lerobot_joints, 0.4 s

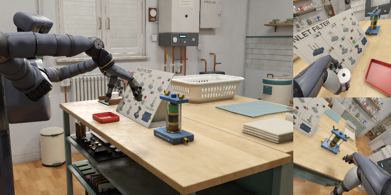R joints 38 126 -25 128 110 -52 22, 374 -407 214, 0 0 -100, 100 0 0, 96, tips 15 -12 123, 21 106 124, 4 106 125, -13 107 122, -28 104 102. L joints 68 66 -55 109 95 -66 19, 511 228 121, -16 -31 -94, -90 44 0, 27, tips 15 -16 124, 15 -70 125, 6 -45 62, -10 -43 56, -22 -42 51. Torso joints 637. Camera 62 -1516 436, 34 92 -19, 94 -35 0
{"right_j1.pos": 38.5, "right_j2.pos": 125.9, "right_j3.pos": -25.4, "right_j4.pos": 127.6, "right_j5.pos": 109.7, "right_j6.pos": -52.1, "right_j7.pos": 22.0, "right_grip.pos": 100, "right_thumb_x.pos": 14.9, "right_thumb_y.pos": -12.0, "right_thumb_z.pos": 123.1, "right_index_x.pos": 21.1, "right_index_y.pos": 105.6, "right_index_z.pos": 124.2, "right_middle_x.pos": 3.9, "right_middle_y.pos": 106.3, "right_middle_z.pos": 125.3, "right_ring_x.pos": -12.6, "right_ring_y.pos": 106.7, "right_ring_z.pos": 121.6, "right_little_x.pos": -28.2, "right_little_y.pos": 104.3, "right_little_z.pos": 102.2, "left_j1.pos": 67.7, "left_j2.pos": 66.2, "left_j3.pos": -54.8, "left_j4.pos": 108.8, "left_j5.pos": 94.7, "left_j6.pos": -66.1, "left_j7.pos": 19.4, "left_grip.pos": 28, "left_thumb_x.pos": 15.3, "left_thumb_y.pos": -15.9, "left_thumb_z.pos": 124.4, "left_index_x.pos": 15.2, "left_index_y.pos": -69.8, "left_index_z.pos": 125.3, "left_middle_x.pos": 6.2, "left_middle_y.pos": -45.1, "left_middle_z.pos": 62.4, "left_ring_x.pos": -9.8, "left_ring_y.pos": -42.5, "left_ring_z.pos": 55.7, "left_little_x.pos": -22.2, "left_little_y.pos": -41.7, "left_little_z.pos": 50.6, "t1.pos": 636.5}

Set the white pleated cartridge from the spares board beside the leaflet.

{"right_j1.pos": 38.6, "right_j2.pos": 125.9, "right_j3.pos": -25.4, "right_j4.pos": 127.6, "right_j5.pos": 109.8, "right_j6.pos": -52.1, "right_j7.pos": 21.9, "right_grip.pos": 100, "right_thumb_x.pos": 14.9, "right_thumb_y.pos": -12.0, "right_thumb_z.pos": 123.1, "right_index_x.pos": 21.1, "right_index_y.pos": 105.6, "right_index_z.pos": 124.3, "right_middle_x.pos": 3.9, "right_middle_y.pos": 106.3, "right_middle_z.pos": 125.3, "right_ring_x.pos": -12.6, "right_ring_y.pos": 106.7, "right_ring_z.pos": 121.6, "right_little_x.pos": -28.2, "right_little_y.pos": 104.3, "right_little_z.pos": 102.2, "left_j1.pos": 69.8, "left_j2.pos": 52.8, "left_j3.pos": -58.5, "left_j4.pos": 111.4, "left_j5.pos": 85.9, "left_j6.pos": -66.6, "left_j7.pos": 28.7, "left_grip.pos": 12, "left_thumb_x.pos": 16.4, "left_thumb_y.pos": -32.0, "left_thumb_z.pos": 122.1, "left_index_x.pos": 17.6, "left_index_y.pos": -53.7, "left_index_z.pos": 121.2, "left_middle_x.pos": 6.2, "left_middle_y.pos": -44.3, "left_middle_z.pos": 62.9, "left_ring_x.pos": -9.9, "left_ring_y.pos": -42.7, "left_ring_z.pos": 55.5, "left_little_x.pos": -21.9, "left_little_y.pos": -41.7, "left_little_z.pos": 50.5, "t1.pos": 636.3}
